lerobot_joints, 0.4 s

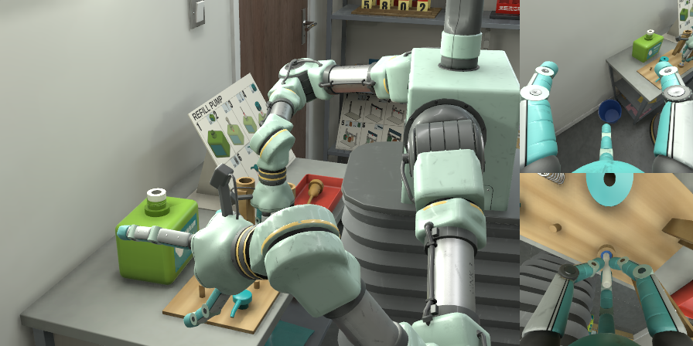R joints 79 33 -102 123 -137 96 -18, 375 -115 68, 0 0 -100, -15 -99 0, 9, tips 0 -12 148, 11 6 148, -11 7 148. L joints -9 57 61 112 -107 108 -131, 370 479 372, 73 -54 -42, -44 -84 31, 142, tips 0 82 147, 71 -41 147, -71 -41 147. Torso joints 387. Base. Camera 104 1199 813, 20 -90 -40, -98 -22 -1
{"right_j1.pos": 78.8, "right_j2.pos": 32.9, "right_j3.pos": -102.1, "right_j4.pos": 122.9, "right_j5.pos": -137.3, "right_j6.pos": 95.7, "right_j7.pos": -17.7, "right_grip.pos": 6, "right_thumb_x.pos": 0.0, "right_thumb_y.pos": -12.0, "right_thumb_z.pos": 147.9, "right_index_x.pos": 11.0, "right_index_y.pos": 6.4, "right_index_z.pos": 148.1, "right_middle_x.pos": -10.9, "right_middle_y.pos": 6.6, "right_middle_z.pos": 148.0, "left_j1.pos": -8.8, "left_j2.pos": 57.3, "left_j3.pos": 61.1, "left_j4.pos": 111.6, "left_j5.pos": -106.7, "left_j6.pos": 107.6, "left_j7.pos": -130.8, "left_grip.pos": 100, "left_thumb_x.pos": 0.0, "left_thumb_y.pos": 82.0, "left_thumb_z.pos": 146.6, "left_index_x.pos": 71.1, "left_index_y.pos": -41.0, "left_index_z.pos": 146.5, "left_middle_x.pos": -71.1, "left_middle_y.pos": -41.0, "left_middle_z.pos": 146.5, "t1.pos": 387.3, "forward.pos": 0.0, "left.pos": 0.0, "turn_left.pos": 0.0}

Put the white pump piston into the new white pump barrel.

{"right_j1.pos": 80.1, "right_j2.pos": 33.1, "right_j3.pos": -101.5, "right_j4.pos": 123.7, "right_j5.pos": -136.1, "right_j6.pos": 96.6, "right_j7.pos": -17.9, "right_grip.pos": 0, "right_thumb_x.pos": 0.0, "right_thumb_y.pos": -0.5, "right_thumb_z.pos": 140.4, "right_index_x.pos": -4.0, "right_index_y.pos": -2.0, "right_index_z.pos": 137.6, "right_middle_x.pos": 3.5, "right_middle_y.pos": -1.8, "right_middle_z.pos": 137.6, "left_j1.pos": -8.8, "left_j2.pos": 57.3, "left_j3.pos": 61.1, "left_j4.pos": 111.6, "left_j5.pos": -106.7, "left_j6.pos": 107.6, "left_j7.pos": -130.9, "left_grip.pos": 100, "left_thumb_x.pos": 0.0, "left_thumb_y.pos": 82.0, "left_thumb_z.pos": 146.6, "left_index_x.pos": 71.1, "left_index_y.pos": -41.1, "left_index_z.pos": 146.5, "left_middle_x.pos": -71.1, "left_middle_y.pos": -41.0, "left_middle_z.pos": 146.5, "t1.pos": 387.3, "forward.pos": 0.0, "left.pos": 0.0, "turn_left.pos": 0.0}
